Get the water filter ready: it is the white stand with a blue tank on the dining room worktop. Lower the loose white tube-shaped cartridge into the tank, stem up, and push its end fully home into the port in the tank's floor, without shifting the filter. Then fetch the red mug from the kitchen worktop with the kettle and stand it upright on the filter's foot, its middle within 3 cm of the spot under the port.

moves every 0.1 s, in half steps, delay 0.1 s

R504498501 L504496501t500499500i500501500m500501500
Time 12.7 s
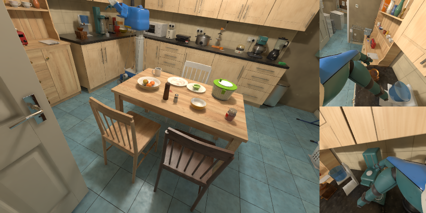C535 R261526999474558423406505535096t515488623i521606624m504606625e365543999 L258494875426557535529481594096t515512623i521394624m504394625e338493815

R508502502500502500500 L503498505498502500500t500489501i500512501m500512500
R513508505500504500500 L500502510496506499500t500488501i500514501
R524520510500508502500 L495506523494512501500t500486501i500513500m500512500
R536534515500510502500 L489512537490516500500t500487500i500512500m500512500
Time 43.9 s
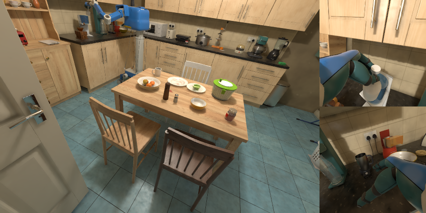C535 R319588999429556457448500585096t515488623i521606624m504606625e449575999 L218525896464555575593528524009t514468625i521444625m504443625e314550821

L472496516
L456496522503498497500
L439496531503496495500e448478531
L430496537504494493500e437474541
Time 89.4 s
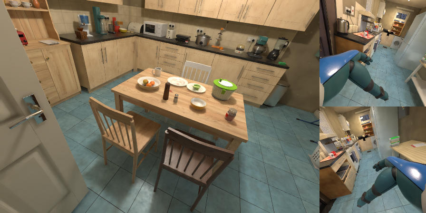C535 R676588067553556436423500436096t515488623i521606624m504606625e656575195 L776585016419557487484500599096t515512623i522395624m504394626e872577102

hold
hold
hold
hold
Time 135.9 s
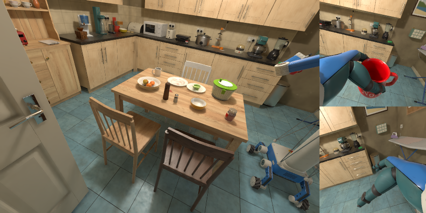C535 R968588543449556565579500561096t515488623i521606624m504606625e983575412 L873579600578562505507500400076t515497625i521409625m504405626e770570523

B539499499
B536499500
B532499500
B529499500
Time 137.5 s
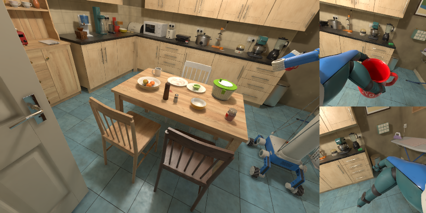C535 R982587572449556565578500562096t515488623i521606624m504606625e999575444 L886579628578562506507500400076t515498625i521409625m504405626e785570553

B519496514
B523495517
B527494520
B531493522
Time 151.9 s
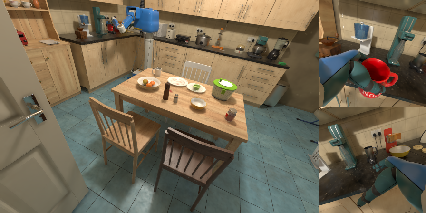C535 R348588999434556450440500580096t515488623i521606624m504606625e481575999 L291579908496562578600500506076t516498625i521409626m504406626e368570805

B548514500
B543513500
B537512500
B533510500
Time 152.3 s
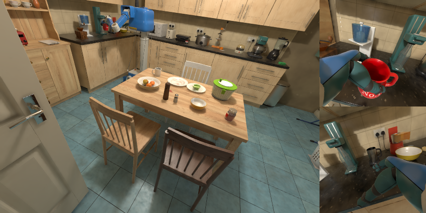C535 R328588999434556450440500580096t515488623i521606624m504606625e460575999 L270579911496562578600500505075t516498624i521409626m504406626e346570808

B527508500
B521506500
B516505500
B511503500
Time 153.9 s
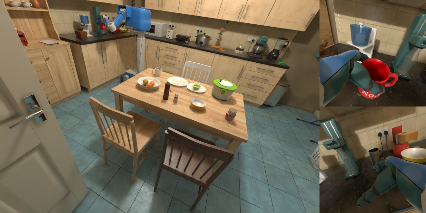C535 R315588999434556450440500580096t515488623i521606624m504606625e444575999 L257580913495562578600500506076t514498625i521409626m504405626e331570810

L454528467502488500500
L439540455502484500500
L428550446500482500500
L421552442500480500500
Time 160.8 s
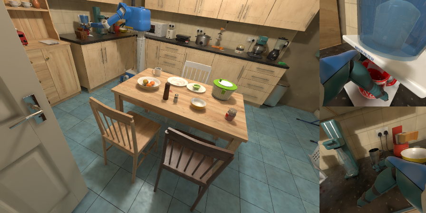C535 R315588999434556450440500580096t515488623i521606624m504606625e444575999 L188607907476561575595501531096t515513623i522394624m504393625e299569844

L512502476
L516496465
L529490453
L547488447
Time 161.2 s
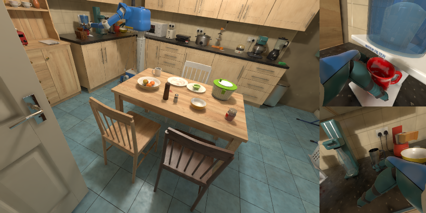C535 R315588999434556450440500580096t515488623i521606624m504606625e444575999 L190608902475561575595501531096t515513623i521394624m504393625e301569841

L568486446
L587482455
L601480462e579516426
L610480470e585516434
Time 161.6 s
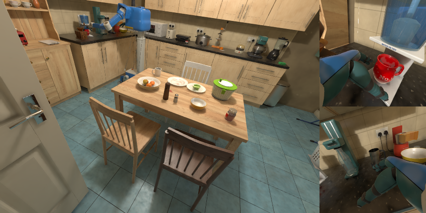C535 R315588999434556450440500580096t515488623i521606624m504606625e444575999 L204605892475562575595501531096t515513623i521394624m504393625e311571826

L602482477e581512443
L588484484e568508456
L564488488
L545492492
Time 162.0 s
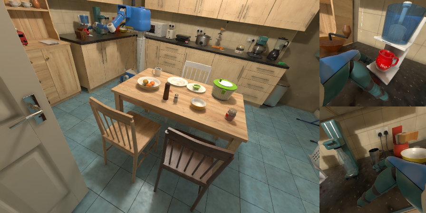C535 R316588999434556450440500580096t515488623i521606624m504606625e444575999 L223602888475562575595501531096t515513623i521394624m504393625e328574815

L524496495
L511498498
hold
hold
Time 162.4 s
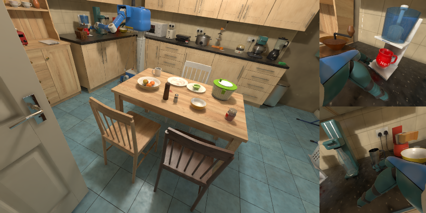C535 R315588999434556450440500580096t515488623i521606624m504606625e444575999 L227602887476561575595501530096t515513623i521394624m504393625e332574812

hold
L502496499
hold
hold
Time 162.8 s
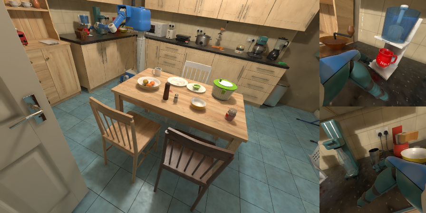C535 R315588999434556450440500580096t515488623i521606624m504606625e444575999 L227602887476561575595501530096t515513623i521394624m504393625e332574812

hold
hold
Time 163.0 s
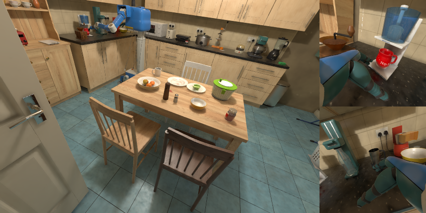C535 R315588999434556450440500580096t515488623i521606624m504606625e444575999 L227602887476561575595501530096t515513623i521394624m504393625e332574812

hold
hold
hold
hold
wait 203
done
